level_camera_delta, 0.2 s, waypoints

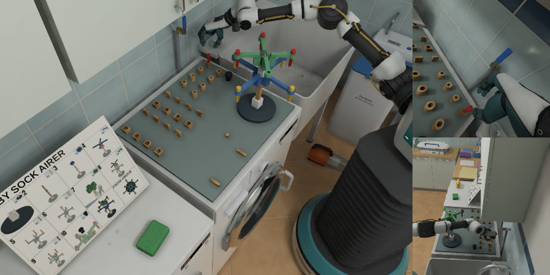R 13 900 1211, -17 98 4, -97 -18 18, 35, tips 15 22 125, 24 71 126, 7 71 125, -10 40 66, -21 39 59. Base. Camera 1901, 0 79 62, 100 0 0

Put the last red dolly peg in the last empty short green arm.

R493515512509498503500t500500500i500501500m500499500r500500500l500501499 B500500500
